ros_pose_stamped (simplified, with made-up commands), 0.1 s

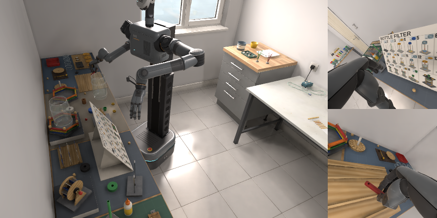R 224 -501 94, -1 -1 -100, 38 -93 0, 4, tips 16 36 123, 24 57 125, 6 57 124, -13 42 57. L 543 341 271, 0 1 -100, -87 -50 0, 96, tips 17 13 122, 29 -106 123, 6 -107 125, -18 -107 121. Base. Camera 1332 1136 1143, -64 -47 -61, -63 78 6
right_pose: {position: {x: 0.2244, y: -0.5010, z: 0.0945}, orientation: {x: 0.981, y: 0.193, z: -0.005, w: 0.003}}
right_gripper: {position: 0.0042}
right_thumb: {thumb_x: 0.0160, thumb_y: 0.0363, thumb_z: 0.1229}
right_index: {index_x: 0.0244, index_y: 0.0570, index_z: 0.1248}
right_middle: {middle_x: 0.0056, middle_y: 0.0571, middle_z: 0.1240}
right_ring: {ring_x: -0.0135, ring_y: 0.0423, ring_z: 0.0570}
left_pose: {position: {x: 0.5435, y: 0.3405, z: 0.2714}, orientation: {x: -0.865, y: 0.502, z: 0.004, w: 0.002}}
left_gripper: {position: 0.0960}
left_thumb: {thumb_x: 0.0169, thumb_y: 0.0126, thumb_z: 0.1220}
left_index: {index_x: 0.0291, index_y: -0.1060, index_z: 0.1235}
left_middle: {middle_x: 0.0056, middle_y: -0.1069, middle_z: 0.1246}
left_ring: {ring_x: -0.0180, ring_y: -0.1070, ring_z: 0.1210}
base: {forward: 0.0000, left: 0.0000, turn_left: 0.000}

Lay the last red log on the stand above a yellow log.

right_pose: {position: {x: 0.2281, y: -0.5001, z: 0.0944}, orientation: {x: 0.962, y: 0.273, z: -0.001, w: 0.006}}
right_gripper: {position: 0.0000}
right_thumb: {thumb_x: 0.0218, thumb_y: 0.0719, thumb_z: 0.1036}
right_index: {index_x: 0.0224, index_y: 0.0383, index_z: 0.1161}
right_middle: {middle_x: 0.0056, middle_y: 0.0409, middle_z: 0.1150}
right_ring: {ring_x: -0.0133, ring_y: 0.0415, ring_z: 0.0574}
left_pose: {position: {x: 0.5435, y: 0.3406, z: 0.2715}, orientation: {x: -0.865, y: 0.502, z: 0.004, w: 0.002}}
